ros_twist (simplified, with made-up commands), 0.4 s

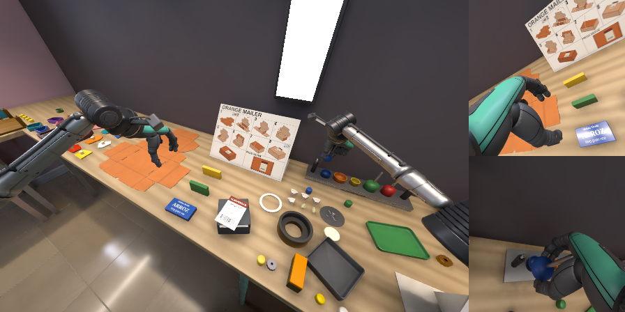R 626 -395 156, 4 4 -100, 57 -82 -1, 38, tips 16 19 124, 24 72 125, 6 72 125, -10 43 56, -22 42 51. L 501 219 264, 1 -1 -100, -97 25 -1, 64, tips 15 -7 124, 24 -86 125, 6 -86 126, -10 -40 66, -21 -39 60. Base. Head 0 36. Camera 109 0 576, 78 0 -63, 0 -100 0

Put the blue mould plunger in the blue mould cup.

right_twist: {linear: {x: 0.034, y: -0.066, z: -0.151}, angular: {x: 0.01, y: -0.01, z: -0.07}}
right_gripper: {position: 0.023}
right_thumb: {thumb_x: 0.000, thumb_y: 0.000, thumb_z: 0.000}
right_index: {index_x: 0.000, index_y: 0.000, index_z: 0.000}
right_middle: {middle_x: 0.000, middle_y: 0.000, middle_z: 0.000}
right_ring: {ring_x: 0.000, ring_y: 0.000, ring_z: 0.000}
right_little: {little_x: 0.000, little_y: 0.000, little_z: 0.000}
left_twist: {linear: {x: 0.000, y: 0.000, z: 0.000}, angular: {x: 0.00, y: 0.00, z: 0.00}}
left_gripper: {position: 0.064}
left_thumb: {thumb_x: 0.000, thumb_y: 0.000, thumb_z: 0.000}
left_index: {index_x: 0.000, index_y: 0.000, index_z: 0.000}
left_middle: {middle_x: 0.000, middle_y: 0.000, middle_z: 0.000}
left_ring: {ring_x: 0.000, ring_y: 0.000, ring_z: 0.000}
left_little: {little_x: 0.000, little_y: 0.000, little_z: 0.000}
cmd_vel: {linear: {x: 0.000, y: 0.000}, angular: {z: 0.000}}
head: {pan: 0.00, tilt: 0.00}
